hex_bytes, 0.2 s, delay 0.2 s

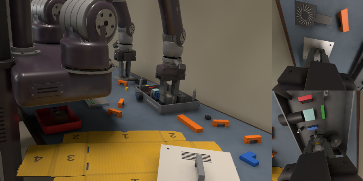R 136 325 923, 0 100 -1, 91 0 41, 36. L -39 341 1277, 0 100 0, -91 0 -41, 23. Base. Camera 360, 2 31 95, 100 -6 0

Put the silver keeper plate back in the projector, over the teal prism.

7FF7F7856800800800FCC8038087F9800800800C12800800800
